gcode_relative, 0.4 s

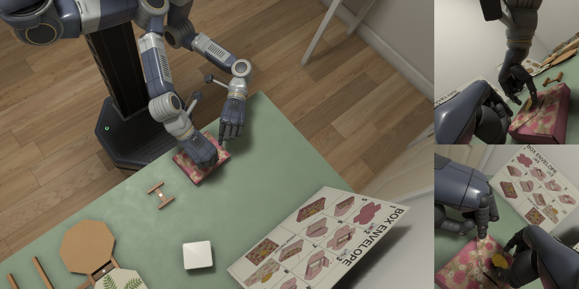R 514 -5 50, 13 3 -99, 96 25 14, 19, tips 15 23 125, 15 71 126, 6 43 74, -10 40 66, -22 39 59. L 500 65 66, 45 -52 -73, -48 55 -69, 0, tips 21 -45 80, 17 -48 125, 6 -43 75, -10 -40 66, -22 -39 60. Base. Camera 753 -239 985, -25 29 -92, 60 80 8

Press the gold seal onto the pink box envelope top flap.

T1 G91 G1 X-0.5 Y-1.4 Z-2.9 A0.1 B1.1 C0.0 S19.3
T1 M100 (thumb) 1.0 -0.9 -0.2
T2 G91 G1 X12.0 Y-47.1 Z-8.9
